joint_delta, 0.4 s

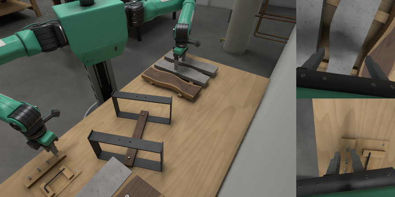R joints 107 71 -121 111 -90 74 -87, 506 -410 819, 0 0 -100, 81 59 0, 26. L joints 83 93 -93 140 -98 83 75, 337 392 838, 1 -1 -100, 46 -89 1, 98. Torso joints 534. Base. Camera 1068 -246 1471, -63 34 -69, 52 85 -5

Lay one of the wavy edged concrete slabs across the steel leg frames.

L475499483495467473502500 B500500500
